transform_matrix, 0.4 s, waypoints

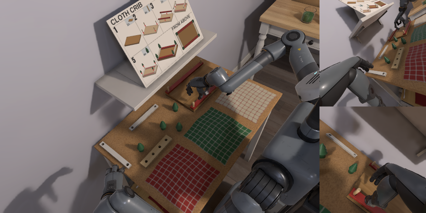R 583 -105 94, 4 0 -100, 100 5 4, 40, tips 16 18 124, 26 75 125, 6 76 125, -13 40 67. L 483 487 147, 21 -16 -97, -77 58 -26, 96, tips 17 13 122, 29 -106 123, 6 -107 125, -18 -107 121. Base. Camera 65 584 1058, 49 -41 -77, -72 -69 -9
right matrix: -0.045 0.998 0.040 0.583 0.999 0.045 0.000 -0.105 -0.002 0.040 -0.999 0.094; gripper: 0.040; thumb: 0.016 0.018 0.124; index: 0.026 0.075 0.125; middle: 0.006 0.076 0.125; ring: -0.013 0.040 0.067
left matrix: -0.599 -0.774 0.205 0.483 -0.801 0.578 -0.157 0.487 0.003 -0.258 -0.966 0.147; gripper: 0.096; thumb: 0.017 0.013 0.122; index: 0.029 -0.106 0.123; middle: 0.006 -0.107 0.125; ring: -0.018 -0.107 0.121
base: 0.000 0.000 0.000

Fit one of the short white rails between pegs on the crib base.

right matrix: -0.043 0.997 0.069 0.579 0.999 0.043 0.006 0.027 0.003 0.069 -0.998 0.095; gripper: 0.041; index: 0.026 0.074 0.125
left matrix: -0.599 -0.774 0.206 0.483 -0.801 0.578 -0.158 0.487 0.003 -0.259 -0.966 0.147
